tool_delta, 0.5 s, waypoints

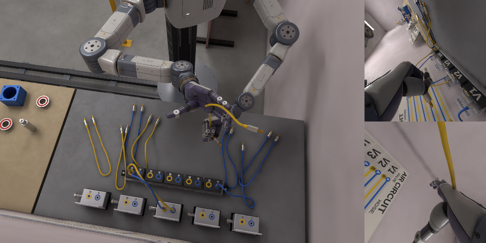R 32 672 272, -31 -39 -87, 95 -17 -26, 96, tips 15 -36 107, 21 129 108, 4 130 109, -12 130 105, -30 124 85. L 92 1034 332, -23 18 -95, 97 -3 -24, 0, tips 35 -66 101, 20 -41 63, 5 -40 64, -10 -38 58, -21 -38 55. Base. Camera 1184, -1 92 38, 100 1 0

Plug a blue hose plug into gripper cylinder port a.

R484501510501504501500t500500500i500501499r500500500l500499500 L506500500500498500500t497496498i501501498m501500500r500500500l500501500
